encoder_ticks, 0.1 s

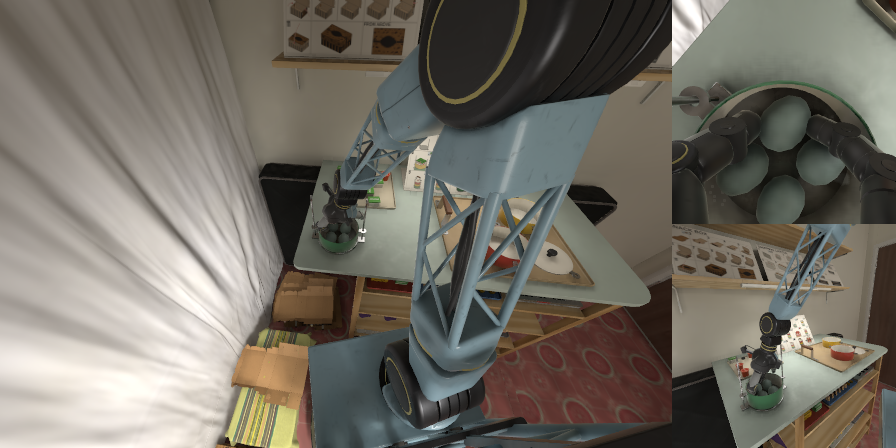R joints -6 11 3 134 13 14 64, 589 97 55, 34 12 -93, 38 -93 2, 37, tips 0 -31 176, 30 120 160, 0 29 178, -30 120 160. Torso joints 472. Base. Camera 18 189 697, 66 -12 -74, -18 -98 0
1982,2177,2080,3573,2201,2208,2773,37,0,-31,176,30,120,160,0,29,178,-30,120,160,472,0,0,2048

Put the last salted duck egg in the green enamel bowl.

1984,2183,2082,3574,2204,2201,2770,22,0,-23,174,30,120,160,0,17,174,-30,120,160,472,0,0,2048
